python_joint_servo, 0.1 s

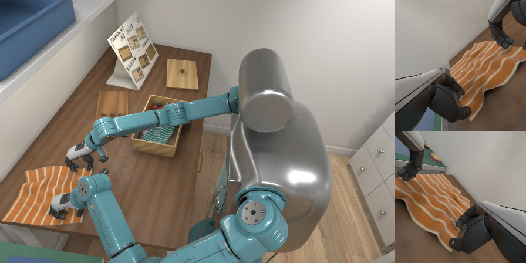R joints 71 2 -55 59 27 -67 33, 671 -12 31, 1 0 -100, 97 23 0, 30, tips 15 25 124, 21 69 125, 4 69 125. L joints 62 26 -53 90 24 -83 55, 624 168 32, 0 -1 -100, -99 -16 0, 30, tips 15 -25 124, 21 -69 125, 4 -70 125. Torso joints 238. Base. Camera 275 517 853, -1 -72 -70, -98 -12 14
right.servo_j([1.241, 0.039, -0.966, 1.037, 0.479, -1.177, 0.585])
right.gripper.move(0.030)
right.move_thumb(0.015, 0.025, 0.124)
right.move_index(0.021, 0.069, 0.125)
right.move_middle(0.004, 0.069, 0.125)
left.servo_j([1.082, 0.457, -0.922, 1.570, 0.422, -1.451, 0.959])
left.gripper.move(0.030)
left.move_thumb(0.015, -0.025, 0.124)
left.move_index(0.021, -0.069, 0.125)
left.move_middle(0.004, -0.070, 0.125)
torso.move(0.238)
base.move(0.000, 0.000, 0.000)

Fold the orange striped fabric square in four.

right.servo_j([1.240, 0.038, -0.967, 1.034, 0.478, -1.174, 0.585])
right.move_thumb(0.015, 0.024, 0.124)
right.move_index(0.021, 0.070, 0.125)
left.servo_j([1.079, 0.456, -0.922, 1.568, 0.420, -1.448, 0.959])
left.move_thumb(0.015, -0.024, 0.124)
left.move_middle(0.005, -0.070, 0.125)
